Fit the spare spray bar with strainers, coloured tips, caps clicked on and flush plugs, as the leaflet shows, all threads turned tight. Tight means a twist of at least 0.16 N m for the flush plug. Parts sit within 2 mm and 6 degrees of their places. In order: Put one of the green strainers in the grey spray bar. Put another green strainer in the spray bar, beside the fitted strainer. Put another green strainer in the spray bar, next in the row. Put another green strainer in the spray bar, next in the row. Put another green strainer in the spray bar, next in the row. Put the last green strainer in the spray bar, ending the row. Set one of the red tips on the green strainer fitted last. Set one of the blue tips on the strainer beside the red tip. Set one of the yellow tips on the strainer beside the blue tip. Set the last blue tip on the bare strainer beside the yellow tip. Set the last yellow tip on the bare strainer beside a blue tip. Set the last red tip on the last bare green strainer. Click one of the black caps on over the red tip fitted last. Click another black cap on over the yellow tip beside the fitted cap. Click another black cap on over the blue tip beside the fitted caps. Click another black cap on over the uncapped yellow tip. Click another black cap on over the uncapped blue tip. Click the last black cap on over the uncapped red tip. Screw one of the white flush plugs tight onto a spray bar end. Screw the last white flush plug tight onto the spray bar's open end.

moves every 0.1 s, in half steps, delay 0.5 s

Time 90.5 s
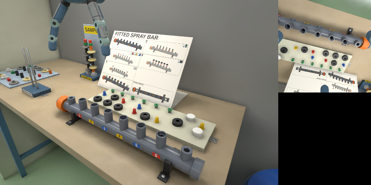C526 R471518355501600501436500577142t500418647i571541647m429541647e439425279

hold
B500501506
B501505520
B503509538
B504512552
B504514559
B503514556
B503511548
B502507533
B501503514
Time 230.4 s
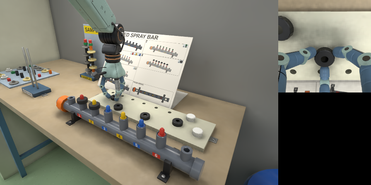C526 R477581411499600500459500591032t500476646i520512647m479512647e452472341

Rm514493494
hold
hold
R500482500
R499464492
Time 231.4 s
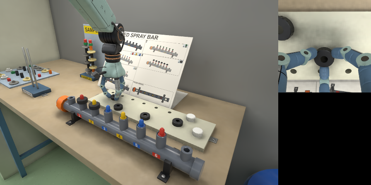C526 R477578410500600500459500591029t500477646i519511646m480511646e451470340

R505454405
R505454405
R503456403
R504466407
R504476411
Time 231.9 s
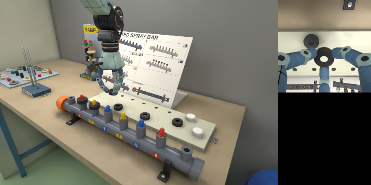C526 R477565391500600501459499591029t500477646i519511646m480511646e450450324

R503486427
R502496452i487491494
R502500476
hold
hold
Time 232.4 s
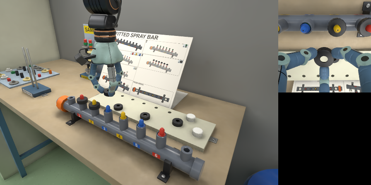C526 R478554366500600501459499591029t500477646i519511646m480511646e446435305

hold
R500518500492500501500
R500534502484500501500
R500538504
R500534502
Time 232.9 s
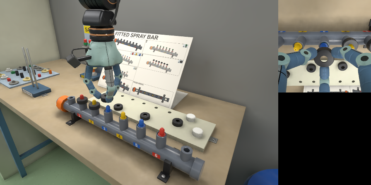C526 R479553357500600500459500591029t500477646i519510646m481511646e445433301

R500528498
R500524498
R500520500
R500518502
R500518500
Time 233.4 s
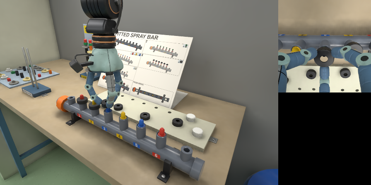C526 R479560357499600493459506591029t500477646i519510646m481511646e448437308

R500518500i486493493m512493495
R500518500
R500512500
R500502500
R500492500
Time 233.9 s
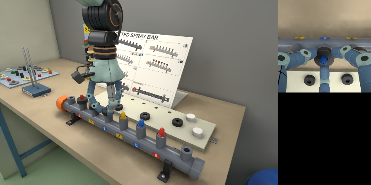C526 R479565357499600493459506591029t500477646i520510646m481511645e450439311

R500492500
hold
hold
R500496500t500506498i493496497m506496497
Rt500499500i500499500m500499500
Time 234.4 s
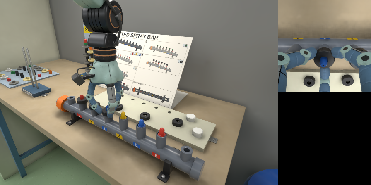C526 R479566357499600493459506591029t500477646i520510646m481511645e450439310

Rt500498500i502501500m498501500
Rt500496500i503502500m497502500
Rt500496500i503502500m497502500
Rt500498500i503502500m496502500
Rt500498500i503502500
Ri502502500
R500490500m498501500
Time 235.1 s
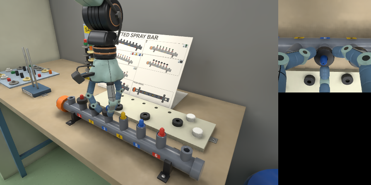C526 R479565357499600493459506591034t500474646i522511646m479512646e450439310

R500472500
R501458512
R503454536502500500500
R507476560504500500500t500499500i501501500
R509512575
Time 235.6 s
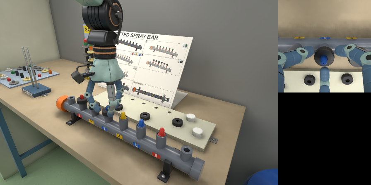C526 R479564357499600493459506591042t500471646i526514646m475514646e449438310

R510540581504500500500m499501500
R509552577
R509556572506500499500
R506554566
R505546556506500497500
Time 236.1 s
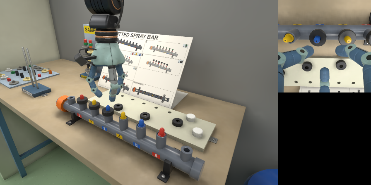C526 R480557368499600495459505591044t500470646i526515646m474515646e449440312

R506536544506500497500
R502520526
R501510510
hold
R500500500502500500500
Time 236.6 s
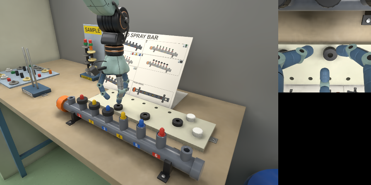C526 R482571387500600498459502591045t500470646i527515647m473516646e453454327

hold
hold
R500516500
R498532498
R498534498
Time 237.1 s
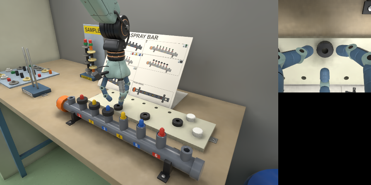C526 R483574390500600500459500591045t500470646i527515647m473516646e454457329

R500526500
R500516500
hold
hold
Rt500504500i496498500m504498500
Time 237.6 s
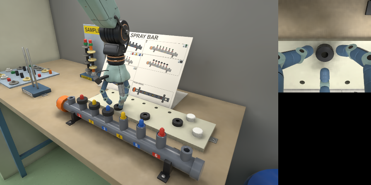C526 R482579390500600500459500591045t500470646i527515647m473516646e455459331

hold
Ri496498500m504498500
Rt500504500i496498500m504497500
Rt500503501i496498500
Rt500503500i496498500m504497500
Rt500499500i499500500m500499500
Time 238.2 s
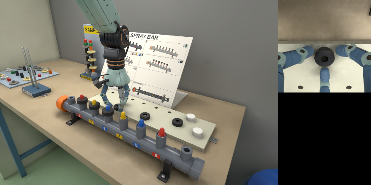C526 R482581390500600500459500591040t500473646i524514647m476515646e455460332

Rt500504498i494496497m506497497
Rt500509497i489493495m511494495
Rt500512495i485491493m515492493
Ri486492493
hold
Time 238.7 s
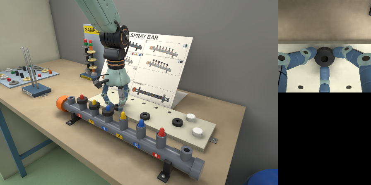C526 R482581390500600500459500591033t500476647i521512647m479512647e455460332

Rm513492494
hold
hold
R500484498
R501464492
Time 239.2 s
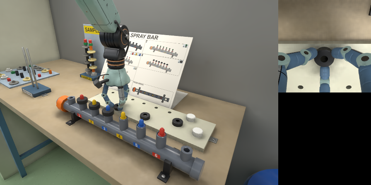C526 R482581390500600500459500591029t500477646i519511646m481512646e455460332

R507448467t500507497i491494496m510493495
R513440441t500503500i496498499m504497499
R517438420t500503500i497498499m503498499
R516442414t500495505i506504506m494504506
R511464445t500496504i506504506m495504506
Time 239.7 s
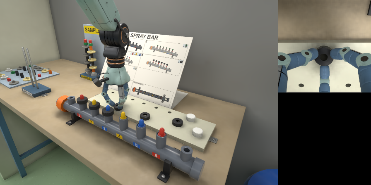C526 R482577390500600500459500591010t500485642i510506641m489506642e454458330

Rt500498504i504503505m497503505
Rt500503501i499499502m502499502
R500500502500500500500t500505500i497498500m504498500
Rt500506500i496497500m505497500
R500500498t500505500i495497500m505497500
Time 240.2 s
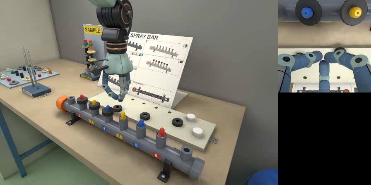C526 R486563372500600501459499591012t500484646i511506645m489506645e452443315

Ri498499500m503498500
R497508512t500497500i502502500m497502500
R493520529t500499500i501501500m499501500
R488532545t500489500i510506500m489506500
R485542560t500484500i514508500m486508500
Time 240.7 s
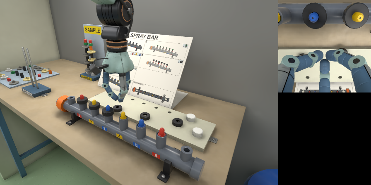C526 R486563372500600501459500591003t500490647i508505647m492505647e453443315

R487540559t500490500i510505500m490506500
R490532545500500500500t500488500i512507500m488507500
R492518527
R497506510
hold
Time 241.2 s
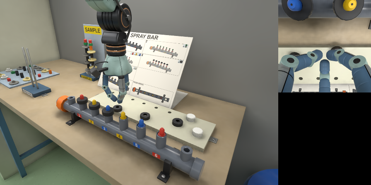C526 R484569381500600500459500591020t500481647i515509647m485509647e453450323

hold
R500502500
R500516500
R500532498
R500534498
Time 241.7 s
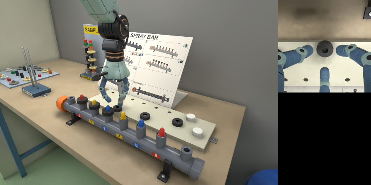C526 R482574388500600500459500591046t500469647i527516647m473516647e454455328

R500528500
R500516500
hold
hold
Rt500506500i495497500m505497500
hold
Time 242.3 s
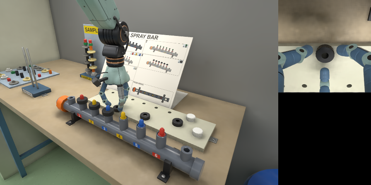C526 R482580388500600500459500591047t500469647i527516647m473516647e455458330

Rt500506500m505497500
Rt500506500i495497500m505497500
Rt500506500i495497500m505497500
Rt500506500i495497500m506497500
Rt500504498i496497498m505497497
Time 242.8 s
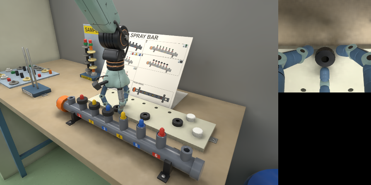C526 R482581388500600500459500591039t500473647i524514647m476514647e455459331

Rt500508496i490494495m511493494
Rt500512494i484491492m516490491
Rt500513494i484491492
hold
hold
R500482500
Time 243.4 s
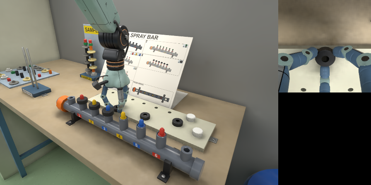C526 R482581388500600500459500591030t500478647i521512647m480512647e455459330

R501464494
R505448471
R511440447
R515438426
R518438416
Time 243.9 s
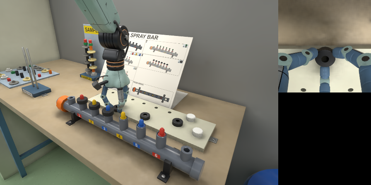C526 R482581388500600500459500591029t500479647i520512647m481511646e455458330

R520442414
R520444414
R520454414
R518466416
R514482430
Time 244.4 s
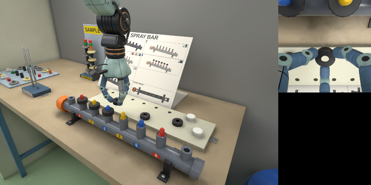C526 R485566375500600501459499591028t500479647i520512647m481511646e453444316

R510494451i486490493
R506500475
hold
hold
hold
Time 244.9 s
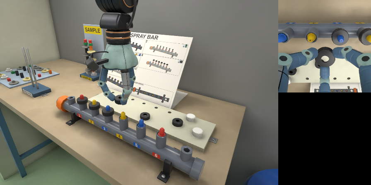C526 R490553352500600501459499591028t500479647i520512647m481511646e449433300

R502516502492500501500
R504532502486500499500
R504538502
R502534502
R500528498
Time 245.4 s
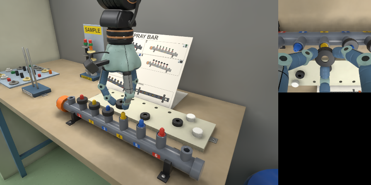C526 R491553347500600500459500591028t500479647i520512647m481511646e449433298

R500524500
R500520500
R500518500
R500518500i485490492m513491493
R500518500
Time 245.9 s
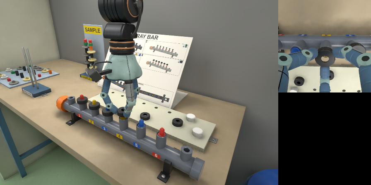C526 R492561348500600494459506591028t500479647i520512647m481511646e453437305

R500516500
hold
R500502498i485491493m511492495
R500492498
R500492498
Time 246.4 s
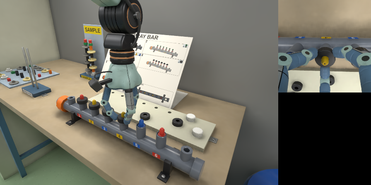C526 R491566348501600494459506591028t500478646i521511646m482511646e455439307

hold
hold
Rt500506498i492495497m507495498
Rt500499500i500499500m501500500
R500496500t500498500i502501500m498501500
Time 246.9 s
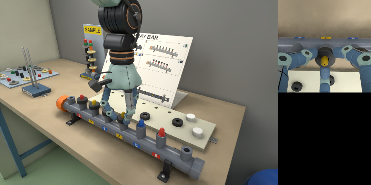C526 R491565348501600494459506591029t500478646i521512646m481511646e454438306

Rt500496500i503502500m497502500
Rt500493499i505503499m494503499
Rt500494500m495502500
Ri502501500
hold
R502490500
R502470502
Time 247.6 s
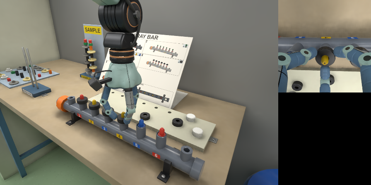C526 R491564347501600494459506591035t500475647i523513647m479513647e454438306

R512472519t500499500m499500500
R528496548502500500500
R540524569504500502500i501500500
R545540574504500502500
R545546572504500500500
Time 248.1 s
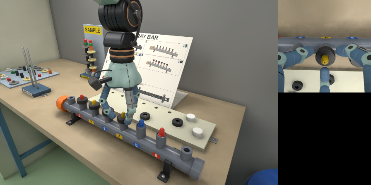C526 R492563347501600494459506591044t500470647i526515646m475515646e453437304

R543546570506500499500
R533538557506500499500
R526528542506500499500
R517516527
R507506509
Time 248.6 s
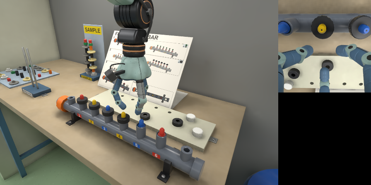C526 R501566363500600496459504591045t500469647i527515646m474515647e461448316

hold
hold
hold
R500518500
R500532500
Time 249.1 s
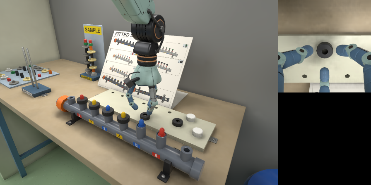C526 R508574375499600499460500591045t500469647i527515646m474515647e466457322

R500534500
R500526500
R500516498
hold
R500500500
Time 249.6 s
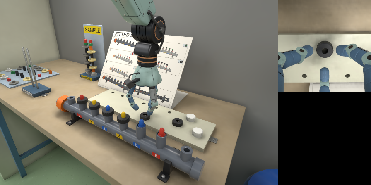C526 R508576374500600500460500591045t500469647i527515646m474515647e467458323

Rt500505500i496498500m504498500
hold
Rt500505500i496498500m504498500
Rt500505500i496498500m504498500
Rt500505500i496498500m504498500
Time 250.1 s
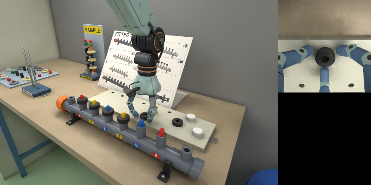C526 R508581374500600500460500591045t500469647i527515646m474515647e468460324

Rt500505500i496498500m504498500
Rt500501499i499499499m501499499
Rt500505498i493496497m507496497
Rt500509496i487493494m512492494
Rt500512495i485492493m515491493
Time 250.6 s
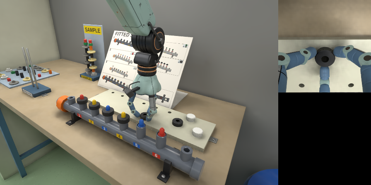C526 R508581374500600500459500591032t500477647i522512647m479512647e468460324

hold
hold
R500484500
R500466496
R496450476
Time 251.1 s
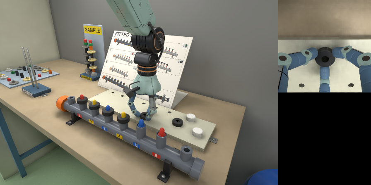C526 R508581374500600500459500591029t500479646i520511646m480511646e468460324

R494440454
R492436438
R491438428
R491440423
R491442421
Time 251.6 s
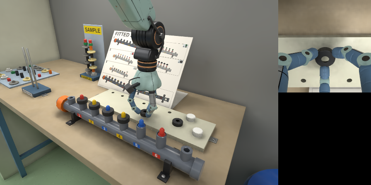C526 R507574372500600500460500591028t500479646i520511646m480511646e466456321

R489454421
R489468425
R492484438
R496496456
R498500476
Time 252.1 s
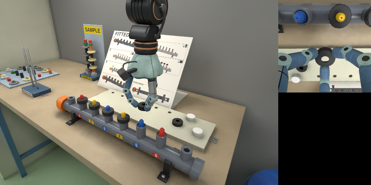C526 R505558353500600500460500591028t500479646i520511646m480511646e458440305

hold
hold
hold
R502516498502500500500
R502532498504500500500
